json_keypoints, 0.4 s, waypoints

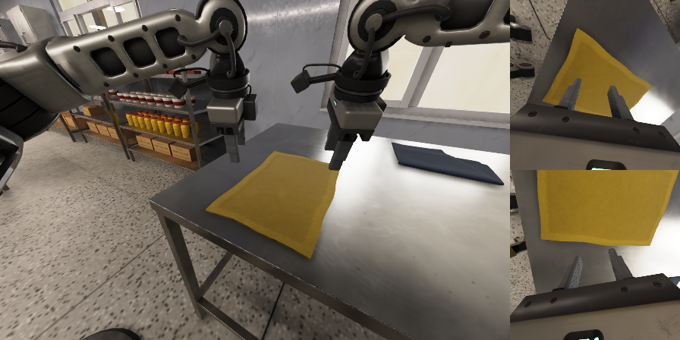R 470 -86 178, 27 0 -96, 96 2 27, 50. L 467 114 179, 27 1 -96, 96 1 27, 50. Base. Head 10 30. Camera 130 16 325, 85 15 -50, 17 -98 0
{"right": {"points": [437.2, -85.9, 293.8, 436.6, -86.7, 168.9, 503.5, -85.3, 188.0]}, "left": {"points": [434.4, 112.5, 294.2, 500.9, 114.6, 188.4, 433.8, 113.7, 169.3]}, "base": [0.0, 0.0, 0.000], "head": [0.175, 0.525]}

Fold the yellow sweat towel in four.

{"right": {"points": [435.7, -86.9, 294.8, 435.5, -87.8, 169.8, 502.4, -86.4, 189.1]}, "left": {"points": [432.9, 111.8, 295.1, 499.7, 113.9, 189.5, 432.6, 113.0, 170.1]}, "base": [-2.1, 0.0, -0.108], "head": [0.176, 0.524]}
